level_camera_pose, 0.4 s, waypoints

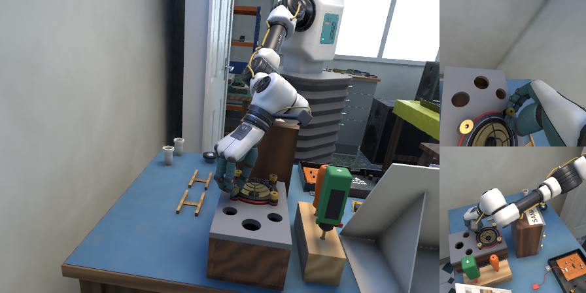R 57 318 577, 0 100 0, -78 0 -63, 11, tips 15 35 124, 24 61 125, 5 61 125, -10 42 56, -22 41 51. Base. Camera 456, 2 36 93, 100 -7 0
R514579394500600500422500437011t500500500i500500500m500500500r500500500l500500500 B500500500

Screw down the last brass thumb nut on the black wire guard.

R514580395500600500488500401018t500496500i500501500m501503500r500500507l501498507
